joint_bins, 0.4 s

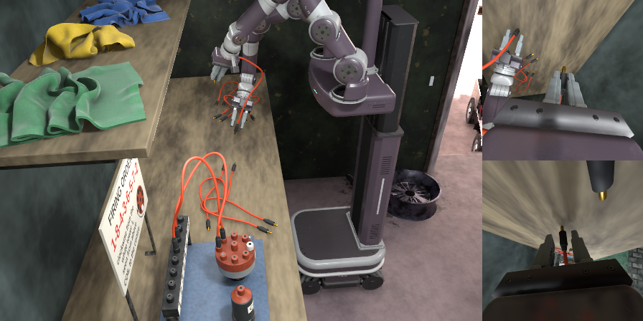R joints 12 50 49 74 -84 -45 -18, 462 -117 858, 30 65 -70, -94 8 -33, 34. L joints -21 36 -15 116 -145 -14 86, 529 -21 1145, 44 -32 -84, 90 20 40, 14. Torso joints 816. Base. Camera 457 1509 1831, 0 -81 -58, -100 4 -6

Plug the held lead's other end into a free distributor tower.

124 131 128 125 132 128 128 93 128 128 128 128 128 128 128 1 128 128 128 128
